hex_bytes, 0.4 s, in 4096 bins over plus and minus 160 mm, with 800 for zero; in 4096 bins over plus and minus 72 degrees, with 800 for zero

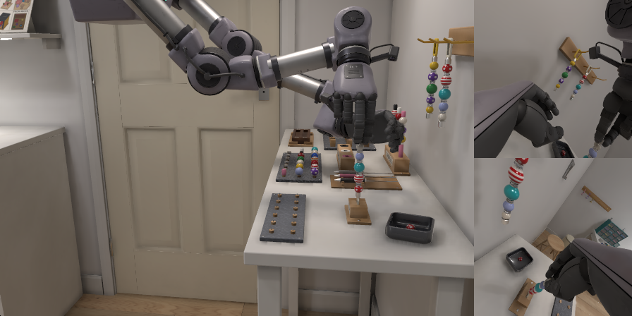R 232 177 821, 1 100 0, -16 0 -99, 3, tips 15 36 124, 21 54 125, 5 56 125, -12 42 56, -28 39 51. L 297 196 917, -17 19 -97, -93 29 22, 21, tips 15 -29 125, 22 -65 126, 5 -65 125, -12 -65 122, -32 -65 109. Base. Camera 338, -1 25 97, 100 2 0

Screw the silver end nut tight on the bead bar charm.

8018008007FF80568AF027F27798297FF84C81680085281E7FE7F98007FD7F3808800800800800800800C99800800800800800800800800800800800800800800800800800800
